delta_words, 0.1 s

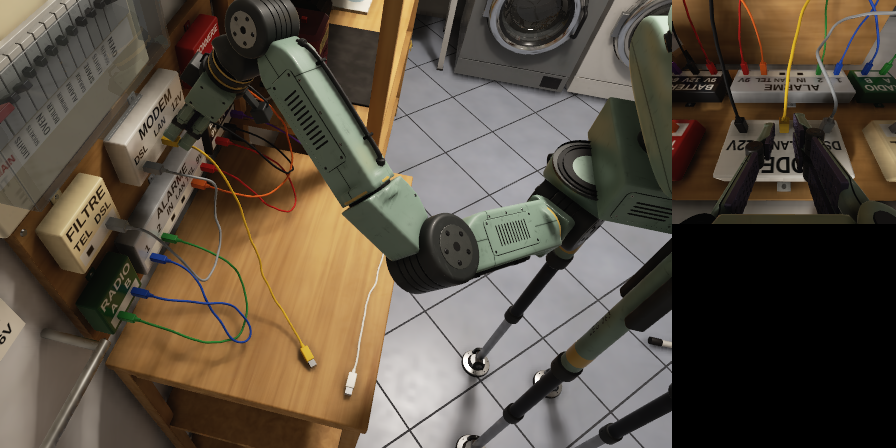R -207 540 593, -56 82 13, -22 0 -97, 23. Base. Camera 873, 5 79 61, 100 -6 0

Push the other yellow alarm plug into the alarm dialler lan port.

R right 37 up 4 near 15 ccw 5
